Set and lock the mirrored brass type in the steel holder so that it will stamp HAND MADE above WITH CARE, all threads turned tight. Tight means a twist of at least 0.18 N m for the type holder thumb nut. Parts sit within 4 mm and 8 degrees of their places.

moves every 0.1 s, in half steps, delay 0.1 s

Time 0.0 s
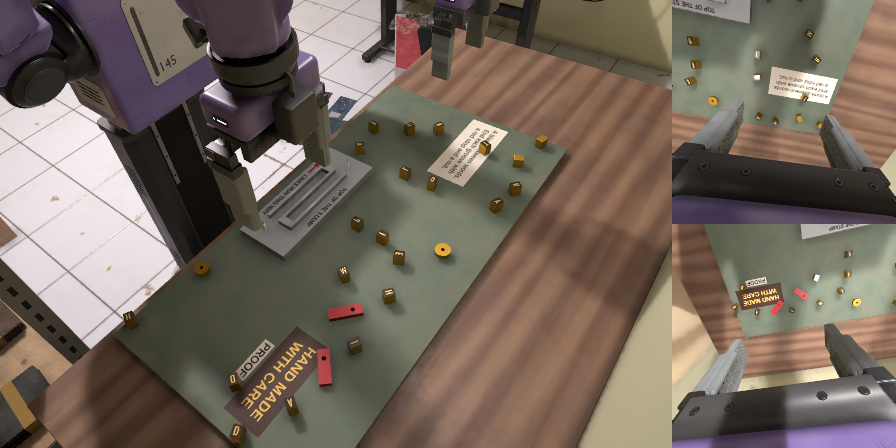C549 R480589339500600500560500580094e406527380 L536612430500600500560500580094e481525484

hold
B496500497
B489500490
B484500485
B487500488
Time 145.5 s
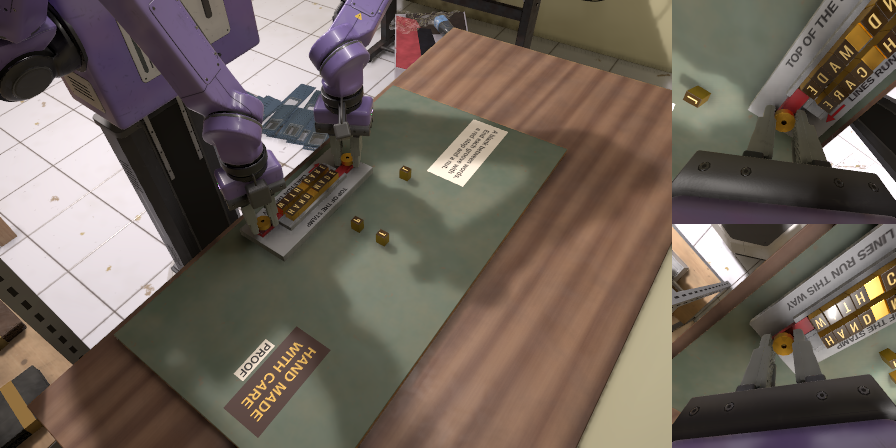C549 R454660389500600500592500539024e416531398 L490661427500600500403500526024e521576499

R500500500500550500500
hold
hold
hold
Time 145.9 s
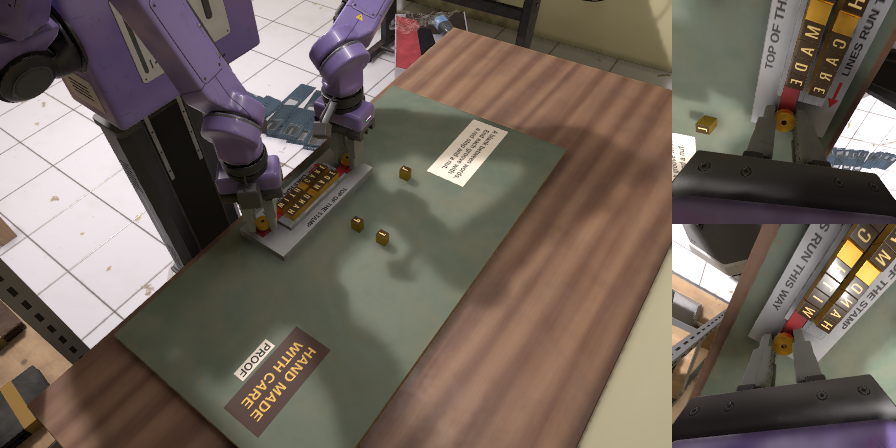C549 R454660389500600500600500510024e417531402 L490661427500600500416500553024e521579500

hold
R500500500500500500510 L500500500500500500510
R500500500500500500507 L500500500500500500507
hold
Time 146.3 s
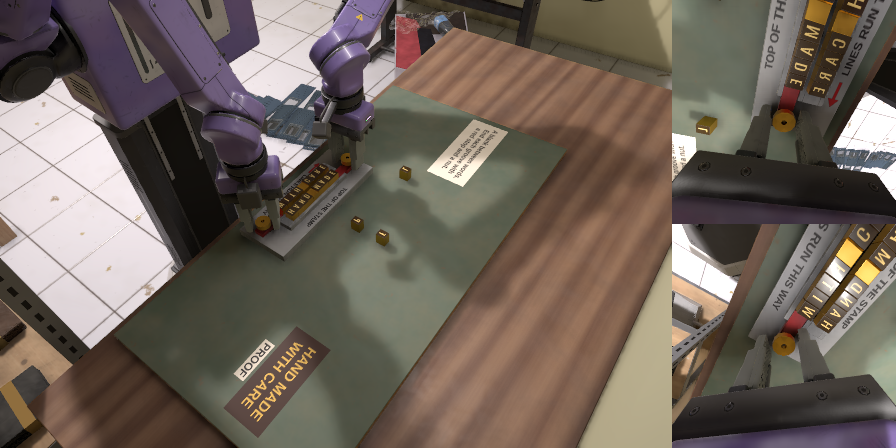C549 R454660389500600500600500509034e417531402 L490661427500600500416500554034e521579500

hold
R500500500500494500500 L500500500500494500500
R500500500500464500500e495500477 L500500500500464500500
R500500500500428500500 L500500500500428500500
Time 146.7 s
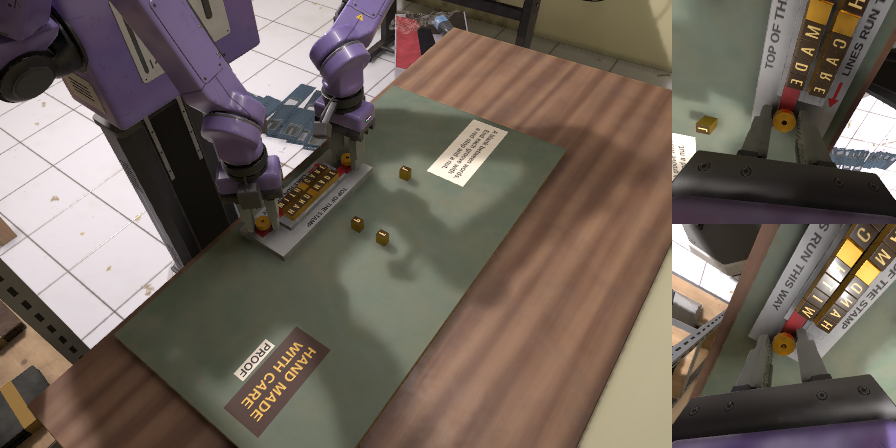C549 R454660389500600500599500511031e417531402 L490661427500600500415500552031e521579500

R500500500500390500500 L500500500500392500500e496478493
R500500500500366500500 L499500498500368500500
R498500501500354500500 L498500501500354500500e492470486
R500500500500348500500 L500498500502348499500
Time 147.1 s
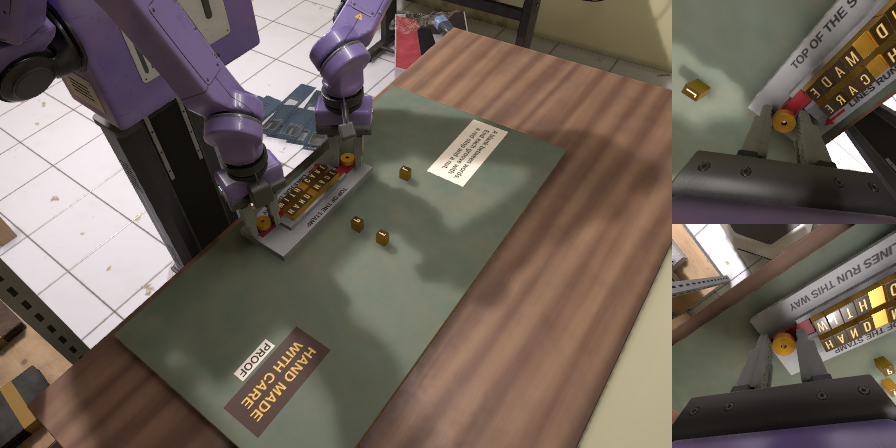C549 R454660389500600500578500563031e415531396 L490661427500600500400500499031e521576499

R500500500500348500500 L500498500502346499500e491466485
R500500500500346500500 L500500500500346500500
R500500500500346500500 L500500500500344500500
R500500500500346500500 L500500500500344500500e485458483
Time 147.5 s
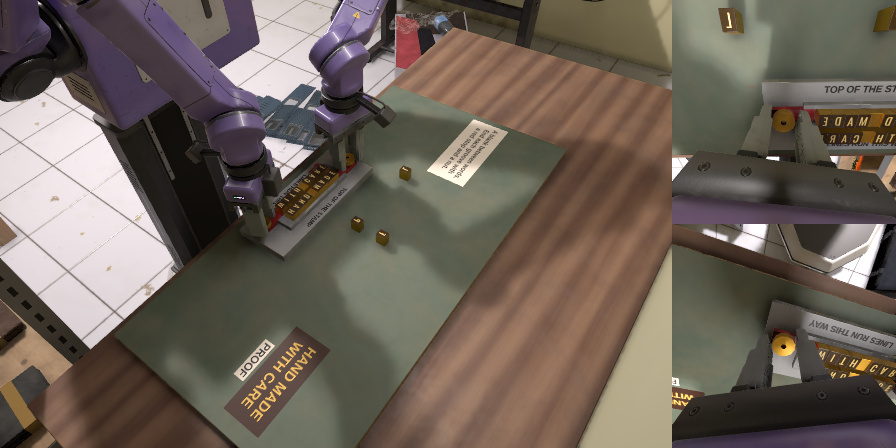C549 R454660390500600500506500600031e412533386 L490661427500600500433500426031e519571497

R500500500500346500500 L500498500500344500500
R502500499500346500500e471536417 L500498500500346500500e481456481
R502500499500346500500 L500500500500346500500
R501500497500348500500 L500500500500346500500e475452478
